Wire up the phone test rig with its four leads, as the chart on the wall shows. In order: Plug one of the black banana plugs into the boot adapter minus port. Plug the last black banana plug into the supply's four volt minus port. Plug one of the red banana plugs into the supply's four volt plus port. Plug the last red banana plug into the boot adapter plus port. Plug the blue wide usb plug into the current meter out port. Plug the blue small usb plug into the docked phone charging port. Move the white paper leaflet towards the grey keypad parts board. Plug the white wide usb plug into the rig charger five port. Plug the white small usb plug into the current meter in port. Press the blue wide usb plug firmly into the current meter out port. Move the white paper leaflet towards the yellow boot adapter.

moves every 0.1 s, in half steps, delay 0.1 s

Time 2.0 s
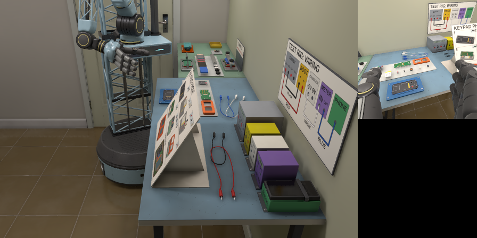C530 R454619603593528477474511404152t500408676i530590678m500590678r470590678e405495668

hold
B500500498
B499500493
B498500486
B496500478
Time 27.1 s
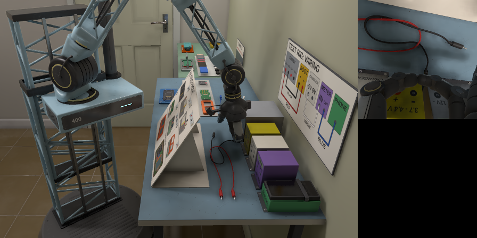C530 R556662496514599505490497599000t500489659i530622660m500509661r470619662e473504493

R514496502i500497502m500496498r500499500
R516498502t500502499i500497502
R516500500i500494504r500497502
R514500498i500493505r500494504
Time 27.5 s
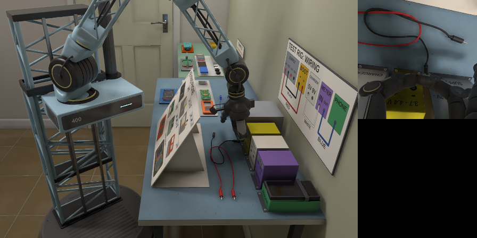C530 R560661496514599505490497599000t500488658i530618662m500508660r470617663e474504493

R510500497
hold
Rt500501499i500498501
Rm500497498r500495504
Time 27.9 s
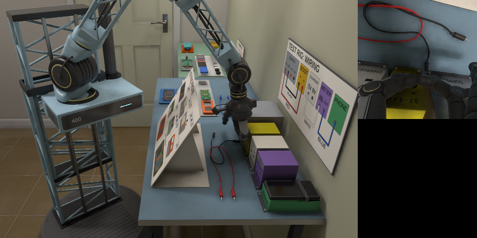C530 R561661496514599505487496599000t500488658i530612667m500508660r470616664e474505492

hold
R500500502500502502500t500500499i500501499m500499498r500497503
R491504507500496504500t500495500i500507496m500505500r500501499
R483508510499492506500t500490501i500510493m500512500r500505496
R478510513501488506500t500489502i500512491m500513501r500510492
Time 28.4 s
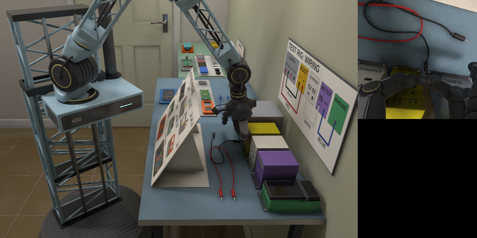C530 R561661496514599506486496599000t500487657i530611667m500508660r470615665e474505491

R482514516501488506500t500492500
R492526519502492504500i500505496
R502536520t500499500i500503497m500501500e529518510
R504538517500498500500
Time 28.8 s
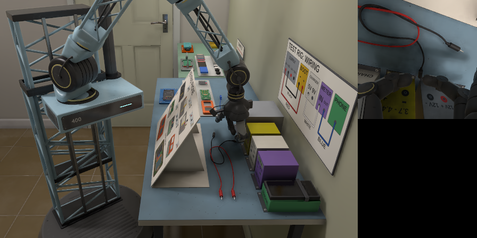C530 R557664500510599507478495597021t500477658i530623658m500521661r470625657e476507491

R503534508
R500532504
R500522500
R500510500
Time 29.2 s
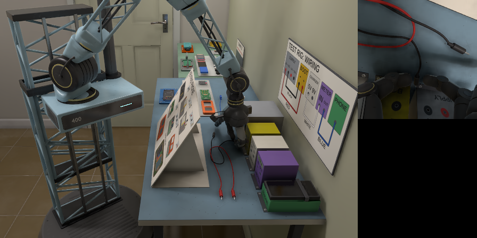C530 R558672502510599507477495597021t500477658i530624657m500521660r470625657e481510492

hold
hold
Rt500503501m500496500
Rt500504501m500495500
Rm500495500
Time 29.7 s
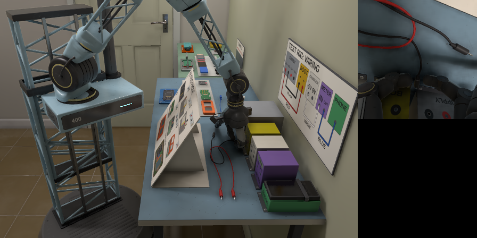C530 R558672502510599507477495597020t500478657i530624657m500521660r470625657e482511492

Rt500504501m500495500
Rm500495500
Rt500503500m500495499
Rt500499500m500499499
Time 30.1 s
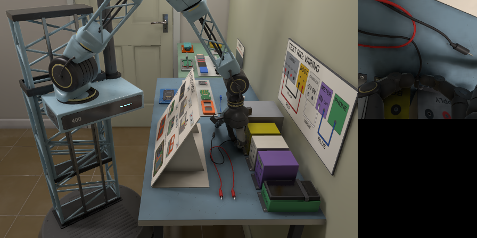C530 R558672502510599507477495597009t500482658i530624657m500514661r470625657e482511492

Rt500500499i500498502m500497498r500498501
Rt500501499i500493506m500496497r500494505
Rr500492506
Ri500492506m500496498r500492506
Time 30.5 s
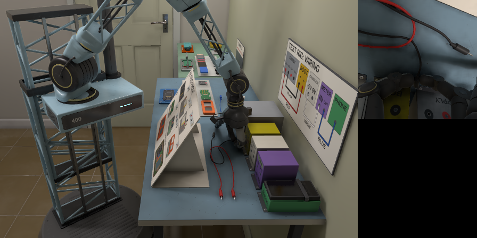C530 R558673502510599507477495597008t500482657i530622659m500513660r470622659e482511492

Rt500502500i500492506r500492506
Ri500492506r500492505
Ri500492506r500492505
Rr500492505
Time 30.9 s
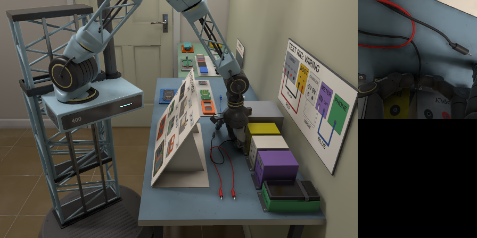C530 R558673502510599507477495597007t500482657i530616664m500513659r470613666e482511492

Ri500492505r500494504
Ri500492505r500494504
R498502500t500503499i500492505m500495498r500495503
R492494499t500506498i500492505m500490496
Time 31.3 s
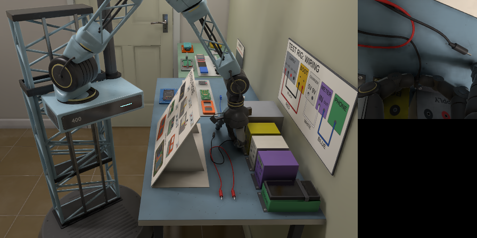C530 R558672503509599508477494597007t500482657i530614665m500513659r470606671e482511491

R488484499t500507497i500492505m500488494r500494503
R484476496i500492505r500493503
R485472492498502498500t500508496i500492505m500487493r500494503
R487464476498508496500i500492505
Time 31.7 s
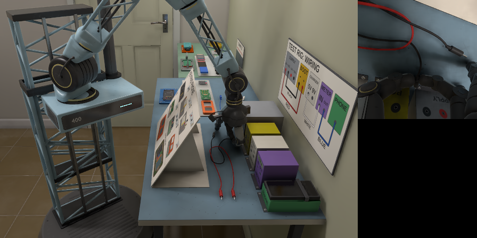C530 R556670502510599508477495597005t500483657i530607670m500512660r470600674e479509491

R490456463498514496500i500492504r500497502
R501456462498516496500i500494503
R508468471498512496500
R508484483i500497501
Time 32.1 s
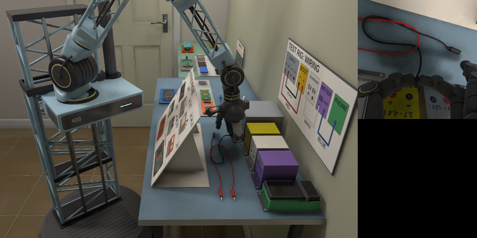C530 R555662496513599506485496599005t500484657i530598675m500512660r470596676e472504491

hold
R500498498500502500500
hold
hold
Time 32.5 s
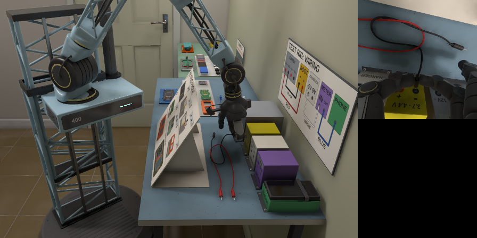C530 R556660494514599505487497599005t500484657i530595676m500512660r470595676e471503491

R500502500500500496500
R500504500501498492500
R500504502501498488500
R500502502501498488500
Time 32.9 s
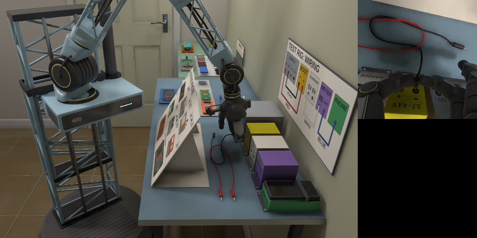C530 R556660494517598505487497599005t500484657i530595676m500512660r470595676e470502491

R502502502501500488500
R500504500501500488500
R500504500501498488500
R500504500501498488500
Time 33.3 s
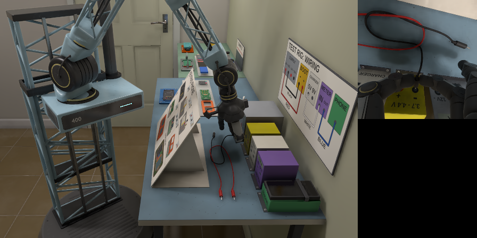C530 R556661495525597506487497599005t500484657i530595676m500512660r470595676e469502489

R502504500503498490500
R502504502503500490500
R504502500501500492500
R506502501
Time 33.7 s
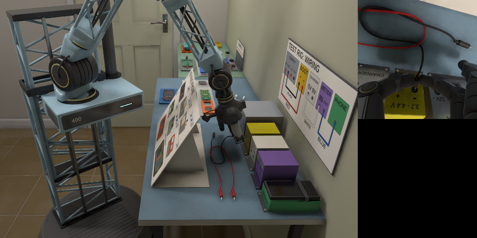C530 R557662495531595508485497599005t500484657i530595676m500512660r470595676e467502486

R508502501
R508504499
R506502499
R506502501
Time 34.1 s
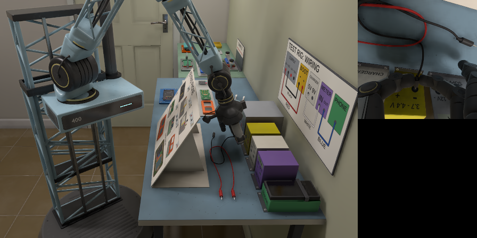C530 R558662495533594508485497599005t500484657i530595676m500512660r470595676e468502486

R506500501
R508500501
R508498499
R510498499
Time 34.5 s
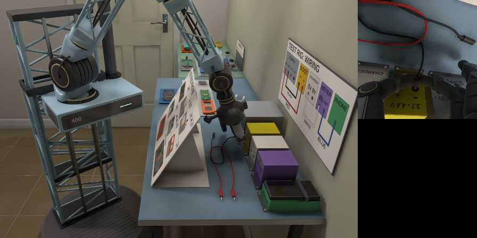C530 R559662495533594508485497599005t500484657i530595676m500512660r470595676e469503486

hold
hold
hold
Rt500504499m500493497
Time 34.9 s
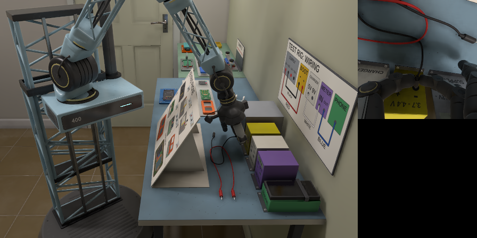C530 R560662495533594508485497599005t500484657i530595676m500512660r470595676e469503486

Rt500500501m500499500
Rt500499500m500501500
hold
Rt500499499m500500499
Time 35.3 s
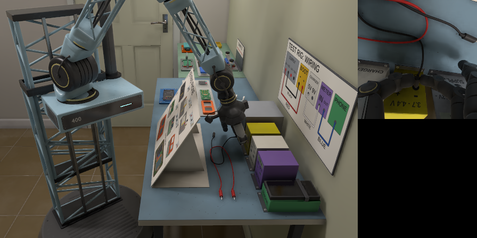C530 R560662495533594508485497599007t500483657i530595676m500514661r470595676e469503486

Rt500498499m500500499
Rt500497499m500501499
Rt500498500
R498500500500502502500t500499500
R492500501499502506500t500501501
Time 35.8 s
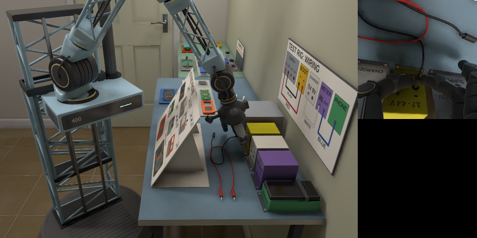C530 R560662495533594508485497599012t500480656i530595676m500515660r470595676e469503486

R488500503499502508500t500501500
R483500504499502510500
R483500504499502510500t500501500i500505498m500501500r500505497
R485500504499502512500t500500501i500517491r500517491
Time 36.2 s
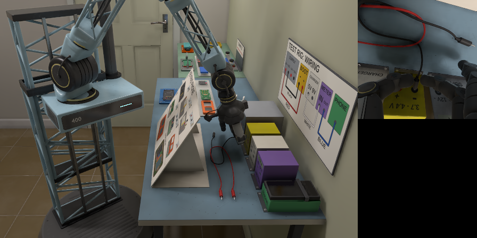C530 R558662495528596507486497599011t500481657i530595676m500515660r470595676e469503488

R490500501499504512500i500520489r500517491
R494498501499502510500i500519488m500501500r500516490
R498498500499502508500i500514489r500512491
R498498500499502510500i500510492r500510492
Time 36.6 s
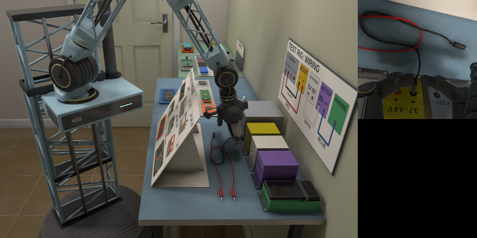C530 R556662496521598506488497599012t500481657i530616664m500516660r470614666e470502490

R498500500499502510500r500509493e510504517
R498498502499502510500
Ri500501499r500503497
R500498500
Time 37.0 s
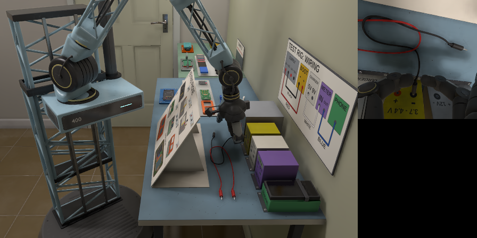C530 R555662496515599505489496599013t500481658i530624657m500517660r470623658e472503493

Rr500502498
Rt500502500m500499500
Rt500505500m500496500
hold
Rt500504500m500496500
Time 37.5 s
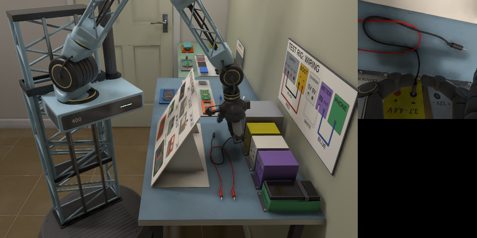C530 R555662496515599505490496599011t500482657i530623659m500516660r470622660e472503493

Rt500504500m500495500
hold
Rt500504500m500495500
Rt500499500m500495500
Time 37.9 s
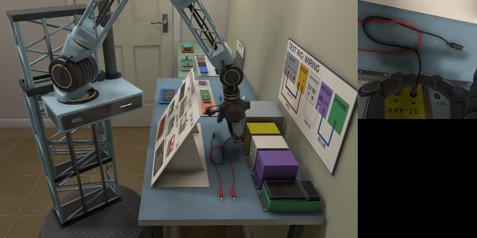C530 R555662496515599505490496599001t500487658i530623659m500511660r470622659e472503493

Rm500495500
R506498501m500494499
R512494501m500497499
R516492502t500504498i500501499m500495496r500502498
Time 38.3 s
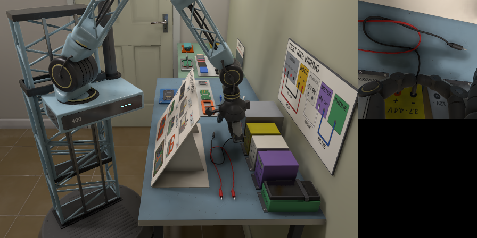C530 R555662496515599505490496599000t500486658i530623659m500508661r470622659e472503493

R518492502t500505498i500498502m500494496r500499501
R520494502t500506497i500496504r500496503
R524496503i500495504m500493495r500495504
R524500503t500506497i500494504m500492495r500495504
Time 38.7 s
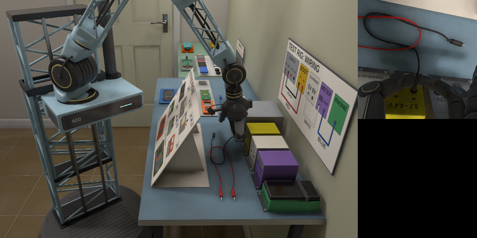C530 R558661496514599505490496599000t500486658i530621661m500507661r470620661e473504494

R528498501t500507497i500494504m500491495r500493505
Ri500492505m500490494r500493505
R528496501t500507496i500492505m500489494r500494504
Rt500507496i500492505r500493505
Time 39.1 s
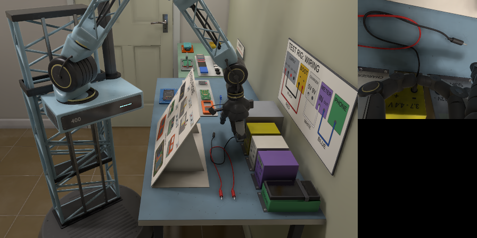C530 R558661496513599505491496599000t500486658i530613666m500508660r470612667e474504494

Rt500508496i500492505m500488493r500493504
Ri500492505r500494504
R520498502i500492504
R506498501i500493503r500496502
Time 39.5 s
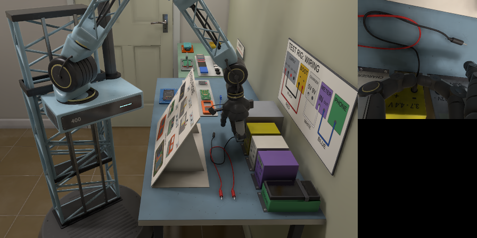C530 R558661496514599505491496599000t500486658i530604672m500508660r470605671e474504494

R498498500t500506496i500499501m500490494r500498500
R498498500t500502498i500512493m500498497r500509494
R496496500t500496499i500520488m500507499r500516489
R496494498t500494500i500519488m500510500r500518487
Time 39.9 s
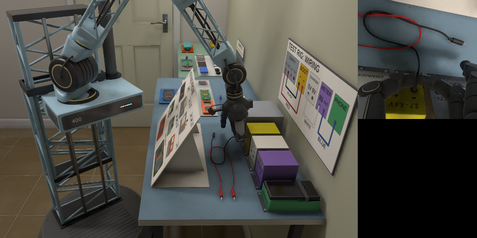C530 R558661496515599505490496599000t500486658i530601674m500508660r470603672e473503493

R492478499500498502500t500494500i500517487m500511501r500515488
R486458500m500506501
R483444506499486506500t500499500m500501500r500505496
R482448514497466512500t500497500m500502500
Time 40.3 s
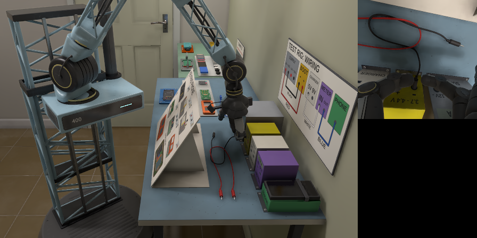C530 R556657495514599505489497599014t500481658i530622659m500518660r470623658e470501494

R487460521498448518500
R487470527500440520500
R489472527502438520500
R488474529504436519500e514512486
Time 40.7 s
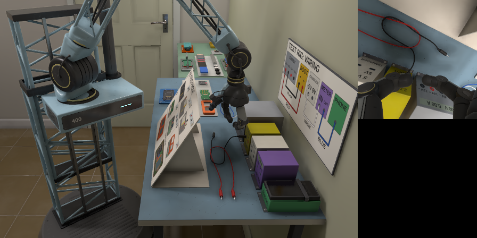C530 R553648499503600506460495591018t500478658i530624657m500520660r470625657e466500492

R490472533506434515500e510510487
R491472539507430507500e501504488
R493476543508428499500
R492480545509428495500
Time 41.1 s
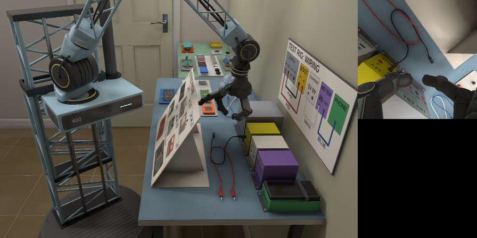C530 R551642506490599508424487563019t500478658i530624657m500520660r470625657e467501489

R486504537506442497500
R477538521504466498500
R471568511502486500500
R469576502500498500500
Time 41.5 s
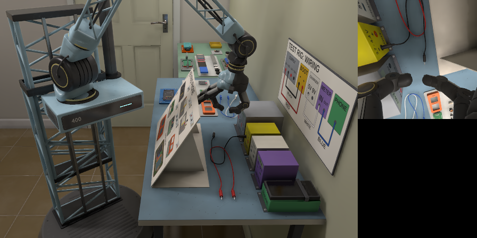C530 R548643513489599508405488528019t500478658i530624657m500520660r470625657e467502487

R469572502
R474560499
R482542500500502500500
hold
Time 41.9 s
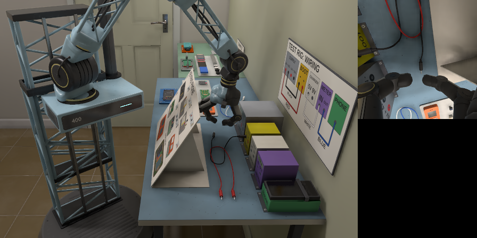C530 R543656514489599507404488527019t500478658i530624657m500520660r470624657e472506485

R498504500
hold
hold
hold
R490518501
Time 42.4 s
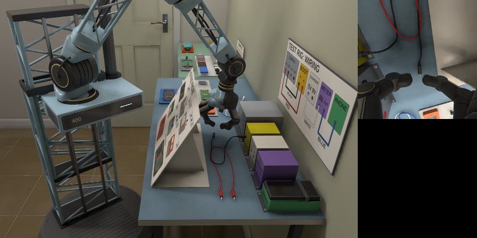C530 R541660514489599508405488528019t500478658i530624657m500520660r470624657e473507485

R482538500e514510504
R482550500e520514502
R488544501
R494536501
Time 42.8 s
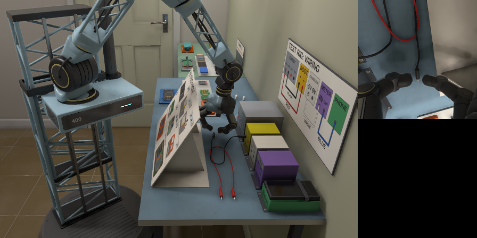C530 R538666514489599508405487527019t500478658i530624657m500520660r470624657e475508485

R496530500
R498518500
hold
hold
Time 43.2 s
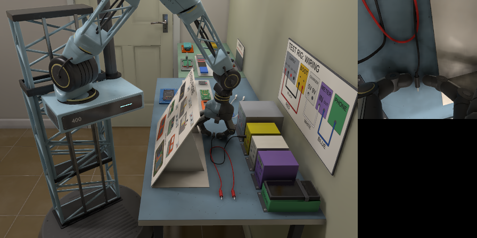C530 R538672514489599508405488527018t500479657i530624657m500520660r470624657e479511484

Rt500502501m500498500
Rt500505501m500495500
Rm500495500
Rt500504501m500495500
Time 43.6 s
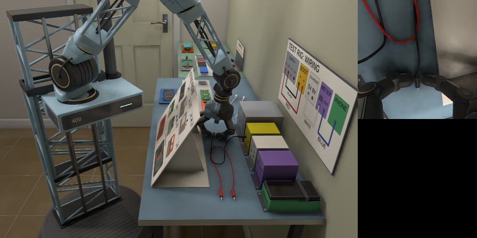C530 R538672514490599507405488527015t500480657i530624657m500518660r470624657e479511485

Rt500503501m500495500
Rt500503501m500495500
Rm500495500
Rt500499500i500500501m500498499
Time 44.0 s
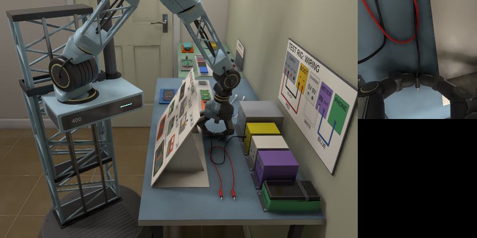C530 R538672514490599507405488527005t500484658i530624657m500513661r470624657e479511485

Rt500501499i500496504m500496497r500495505
Rt500501498i500493506r500493506
Rt500503499i500493506m500495497r500493506
Ri500492506r500492506
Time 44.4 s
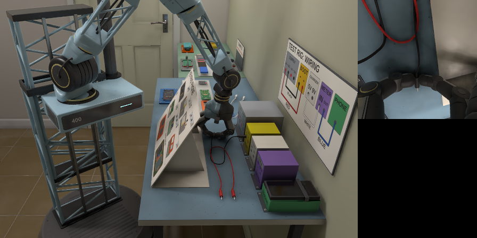C530 R538672514490599507405488527004t500484657i530620661m500511660r470620661e479511484

Ri500492506r500492506
Ri500492506r500492506
Ri500492505r500492505
Ri500492505r500494504
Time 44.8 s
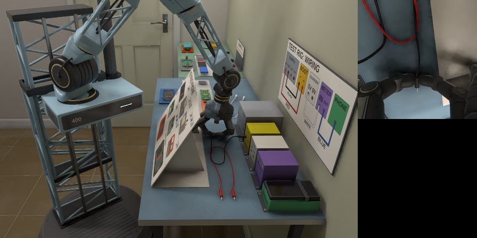C530 R538672514490599507405488527004t500484657i530611668m500511660r470611668e479511484

hold
Ri500494503r500495503
R500496500i500498501r500499500
R502486500i500502499r500502498
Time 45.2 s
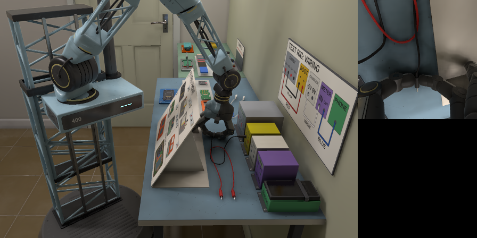C530 R538672514489599507405488527004t500484657i530605671m500511660r470605672e479511484

R504478500i500505497r500506496
R504472500t500503498i500505497m500495498
R510464501i500502498m500494497
R516450500t500504498i500499500m500493497r500499500
